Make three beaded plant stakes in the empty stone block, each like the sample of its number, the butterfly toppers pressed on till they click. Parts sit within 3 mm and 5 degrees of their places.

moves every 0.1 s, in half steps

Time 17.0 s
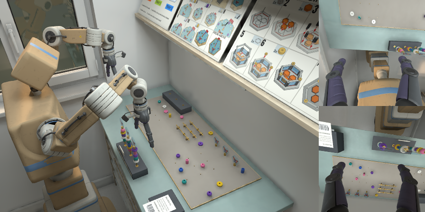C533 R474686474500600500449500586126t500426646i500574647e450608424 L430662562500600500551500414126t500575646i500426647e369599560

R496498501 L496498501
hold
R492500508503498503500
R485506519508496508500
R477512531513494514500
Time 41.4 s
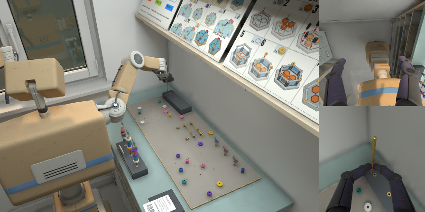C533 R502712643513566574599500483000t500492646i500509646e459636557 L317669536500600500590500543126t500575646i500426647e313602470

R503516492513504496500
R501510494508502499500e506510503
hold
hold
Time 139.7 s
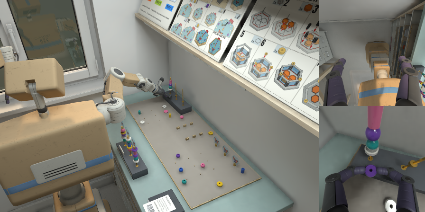C533 R502737638555566551568500427021t500479629i500517629e431661565 L317669536500600500590500543126t500575646i500426647e313602470

Rt500512495i500481491
R499496496t500509497i500486494
R497484493t500507498i500489495
R493468491t500505498i500492496
R491446492t500502499i500496498
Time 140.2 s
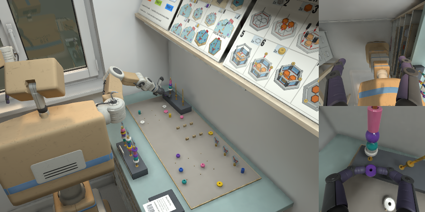C533 R501734637555566551568500427021t500479630i500517630e430659564 L317669536500600500590500543126t500575646i500426647e313602470

R491430494t500501500i500498499
R494420497e495450491
R496418497e500448490
R496420499t500501499e500452488
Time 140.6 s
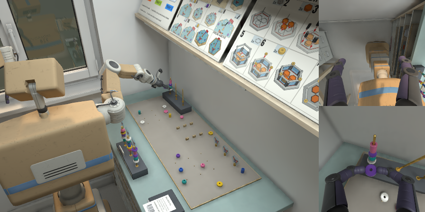C533 R500718637555566551568500427023t500478630i500517631e427648562 L317669536500600500590500543126t500575646i500426647e313602470

R498422502i500498499e502458488
R502434502e506468491
R504450503t500501500e509480495
R504466503t500502499e511488498
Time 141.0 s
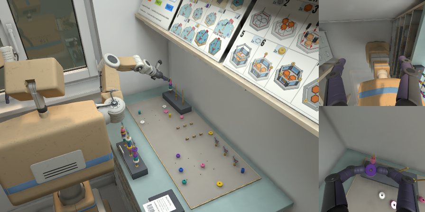C533 R500705638555566551568500427023t500477630i500517631e428640560 L317669536500600500590500543126t500575646i500426647e313602470

R504478501i500497499
R502486498t500503499i500496499
hold
hold
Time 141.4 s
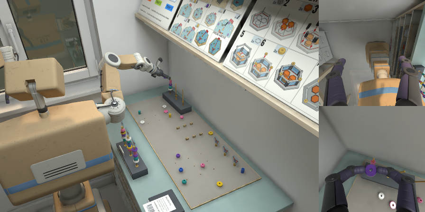C533 R501702639555566551568500427023t500478630i500517631e429638559 L317669536500600500590500543126t500575646i500426647e313602470

hold
Rt500502500i500497499
hold
Rt500501500i500498499
hold
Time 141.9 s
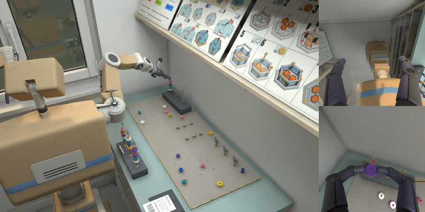C533 R501702639555566551568500427023t500478631i500517631e429638559 L317669536500600500590500543126t500575646i500426647e313602470

R502496498
R517496509
R533498518
R537500521
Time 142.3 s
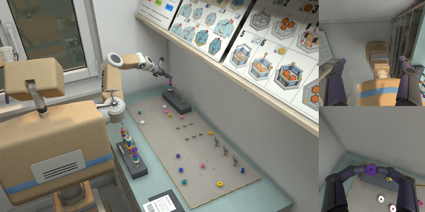C533 R505702641555566551568500427023t500477631i500517631e433640561 L317669536500600500590500543126t500575646i500426647e313602470

R532502518
R517504509
R504510499
R497516495i500498499
